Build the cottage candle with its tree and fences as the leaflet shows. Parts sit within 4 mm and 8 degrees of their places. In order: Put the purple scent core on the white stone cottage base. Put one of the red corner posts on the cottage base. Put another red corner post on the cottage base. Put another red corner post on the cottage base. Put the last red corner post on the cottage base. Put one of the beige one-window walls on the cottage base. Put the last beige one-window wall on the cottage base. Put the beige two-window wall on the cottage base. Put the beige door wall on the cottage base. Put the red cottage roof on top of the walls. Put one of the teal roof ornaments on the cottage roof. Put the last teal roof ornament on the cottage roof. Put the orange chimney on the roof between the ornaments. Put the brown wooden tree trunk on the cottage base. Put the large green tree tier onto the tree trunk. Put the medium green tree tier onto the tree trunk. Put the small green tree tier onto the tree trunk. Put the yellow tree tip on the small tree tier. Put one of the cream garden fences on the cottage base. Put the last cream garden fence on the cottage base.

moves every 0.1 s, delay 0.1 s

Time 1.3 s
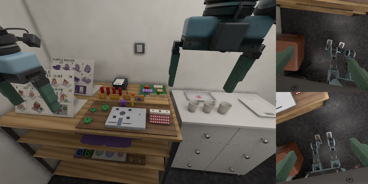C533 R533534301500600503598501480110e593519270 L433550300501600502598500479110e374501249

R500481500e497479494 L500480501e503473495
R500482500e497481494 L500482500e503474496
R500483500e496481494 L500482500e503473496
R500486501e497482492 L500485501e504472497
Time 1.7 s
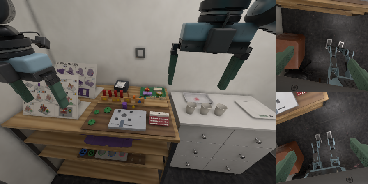C533 R534537308500600503598501480110e593520274 L435552307501600502598500479110e378499254

R501494503499500500500e497487493 L500493502499500500500e505477500
R501501504498500500500 L500500503498500500500
R501504503 L500503503
L500501501
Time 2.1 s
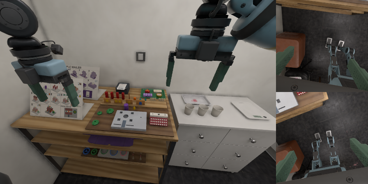C533 R536542314500600501598500480110e593523277 L436557313501600499598499479110e380499259

R499496498
hold
hold
B505497500
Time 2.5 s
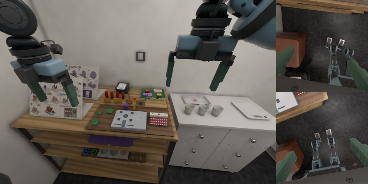C533 R535542314500600501598500480110e593523277 L436557312501600500598499479110e380499259

B515491499
R502500502 B526484498
B535478497
B543473496
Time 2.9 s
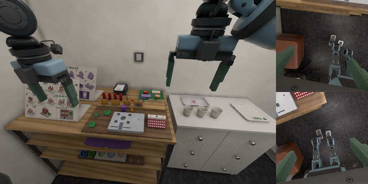C533 R536541314500600501598500480110e592523276 L436557312501600500598499479110e379499258

B549469495
B553466495
B554465495
B554465496
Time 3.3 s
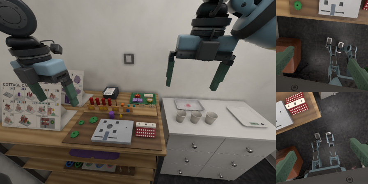C533 R535541314500600501598500480110e594523277 L436557312501600500598499479110e380499259

B552468496
B548471496
B541474496
B532479497
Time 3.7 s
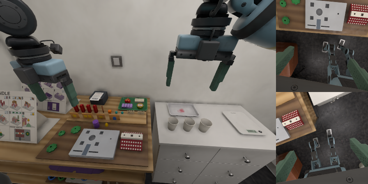C533 R535542314500600501598500480110e593523276 L436557312501600500598499479110e380499258

B523485498
B513492499
hold
hold
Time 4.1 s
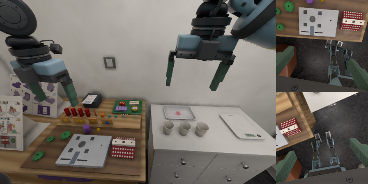C533 R535542314500600501598501480110e593523276 L436557312500600500598499479110e379499258

hold
hold
hold
hold
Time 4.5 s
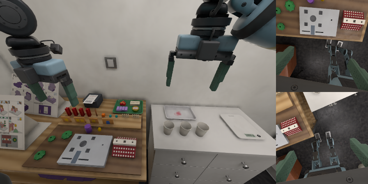C533 R535541314500600501598500480110e593523277 L436557312501600500598499479110e380499259

hold
hold
hold
hold
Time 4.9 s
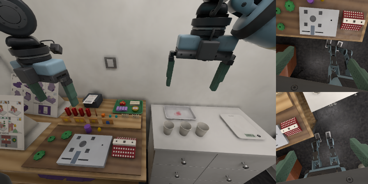C533 R535541314500600501598500480110e593523277 L436557312501600500598499479110e380499259

hold
L498500501500499500500
L494499502501498499500
L489498504502497499500
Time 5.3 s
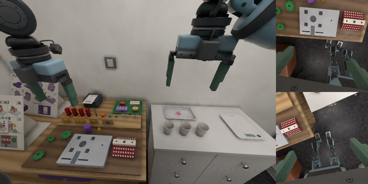C533 R535541314500600501598500480110e593523277 L435557312501600500598499480110e380499259

L484498505502496498500e491506492
L480499506502494498500e489508490
L476499507502493497500e486511489
L472500507502492497500e484514488
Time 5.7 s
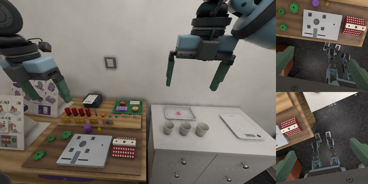C533 R535541314500600501598500480110e593523277 L428556315504600503599497487110e376502255

L469502507503491496500e483517486
L467505507503491496500e482520487
L466507507502491495500e481523488
L466511507502490494500e481526489
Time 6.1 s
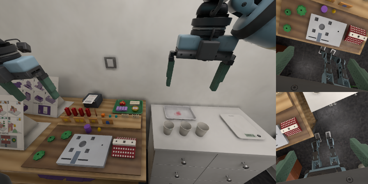C533 R535541314500600501598500480110e593523277 L415557318509599508600491500110e368509250

L466517507501491494500
L468520507500492495500
L471524507500492495500e486533497
L476527508499493494500e487537500
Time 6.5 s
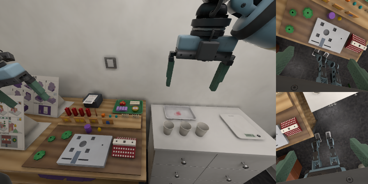C533 R535542314500600501598500480110e593523277 L401565321517598511597481513110e360522246

L482531509498495494500e489539505
L487533511498497495500e492537510
L494534512497498496500e495536514
L500535513497499497500e498534517
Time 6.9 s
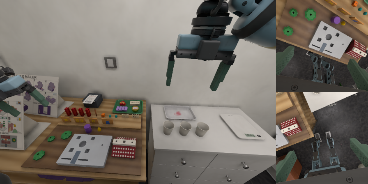C533 R535541314500600501598500480110e593523277 L394578325525596510594473520110e355538247

L506536515497501498500e500535521
L511532516497503499500
L516530517497504501500
L518527517497505502500e510522530
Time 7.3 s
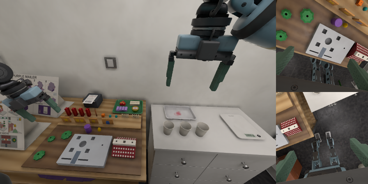C533 R535541314500600501598500480110e593523277 L398594333528596504594472518110e356555259

L520523518498505503500e512516530
L521518518499506504500e513510529
L521516517499506506500e514507528
L521513516500507507500e515504528
